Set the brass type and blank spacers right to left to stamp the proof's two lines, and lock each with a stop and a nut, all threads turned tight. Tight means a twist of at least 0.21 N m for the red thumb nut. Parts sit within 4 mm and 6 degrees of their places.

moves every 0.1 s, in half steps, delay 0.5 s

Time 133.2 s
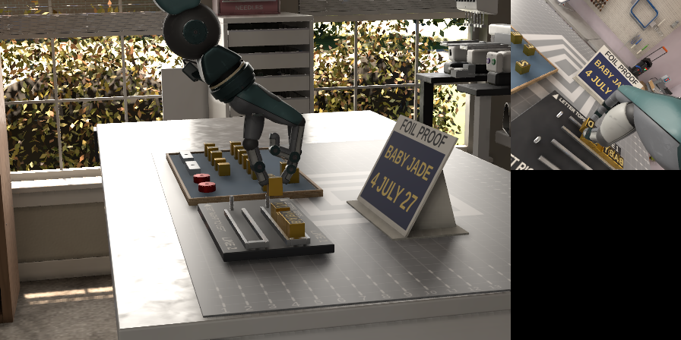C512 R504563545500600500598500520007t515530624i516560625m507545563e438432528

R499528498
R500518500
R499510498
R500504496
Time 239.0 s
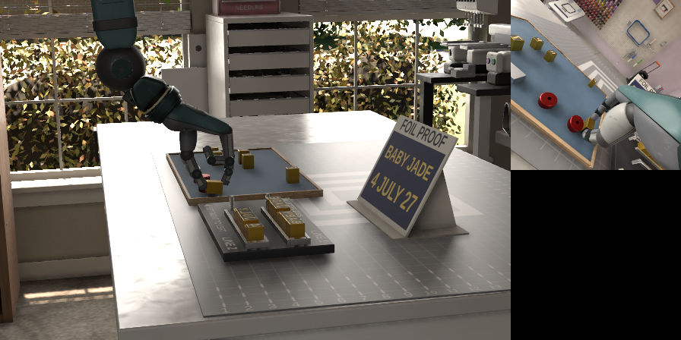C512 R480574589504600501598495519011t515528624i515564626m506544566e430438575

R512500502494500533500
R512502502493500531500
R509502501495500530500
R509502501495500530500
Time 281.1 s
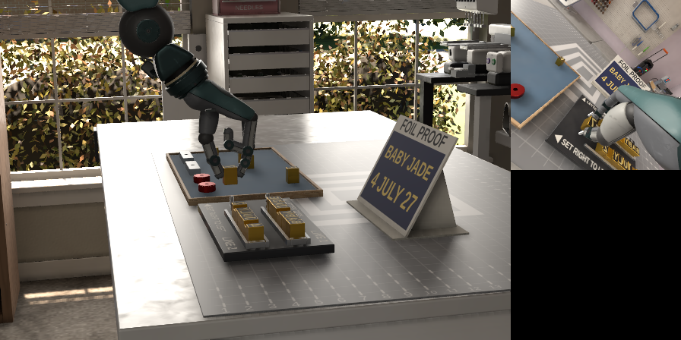C512 R489563552500600500598500519007t515532624i515561625m507545563e434427539

R501506497500502500500
R506516487
R504530490
R500540500500502500500
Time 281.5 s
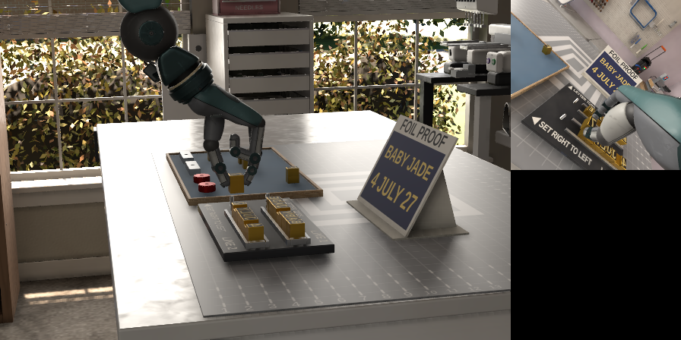C512 R490564546500600500598500519007t515532624i515561625m507545563e436427532

R498534501
R499530496
R501520493
R501510493
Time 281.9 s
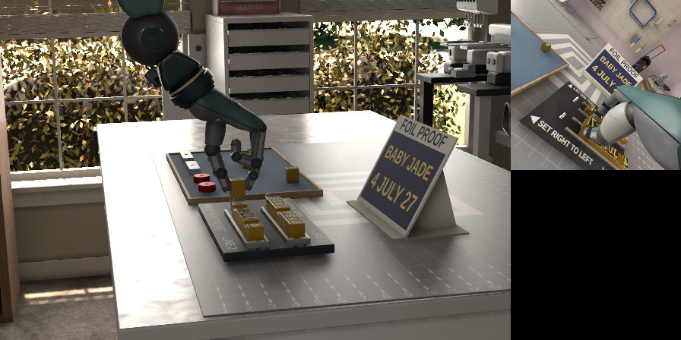C512 R491568544500600500598500518007t515531624i516561625m507545563e437430531

R500504494
R500504494
hold
hold
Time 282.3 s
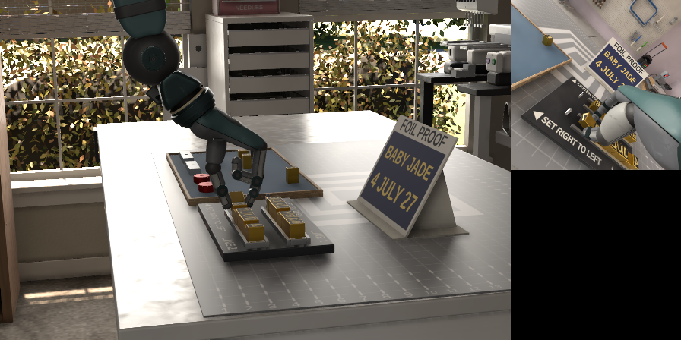C512 R491573544500600500598500517007t517531625i516561625m507545563e438435531

Rt499514495
hold
R501500497
R501498502
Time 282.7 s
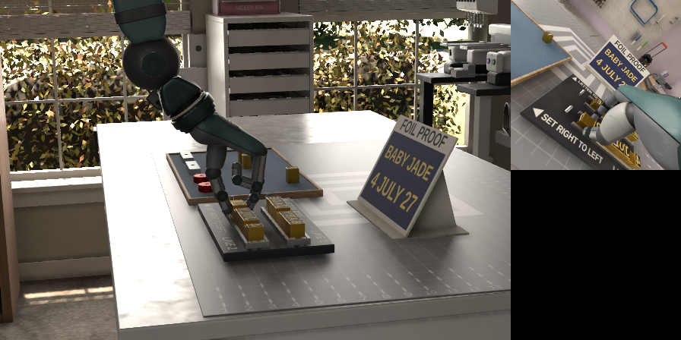C512 R491573544500600500598500517007t517531625i516561625m507545563e438436530

R498494505
R498488505
R499480509
R495478526503498501500
R491482538504498500500
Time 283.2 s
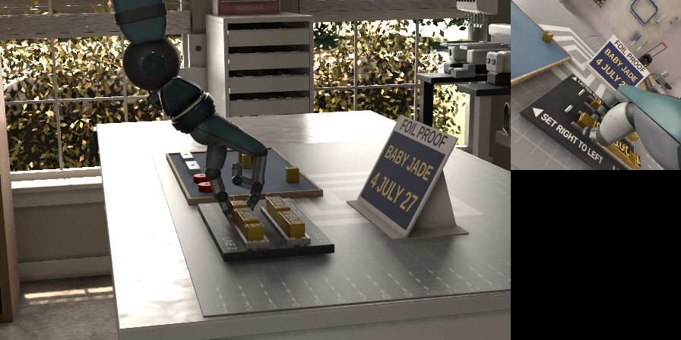C512 R491573544500600500598500517007t517531624i516561625m507545563e438436531

R493490535504498500500
R494496524
R496500512
hold
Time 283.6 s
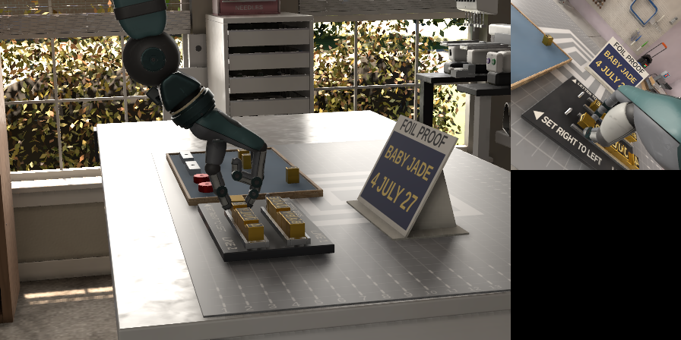C512 R491570545500600501598500518007t516531624i515561625m507545563e437433532

hold
hold
R502502499t499512497i502489497
R502506499t499510498i501491498
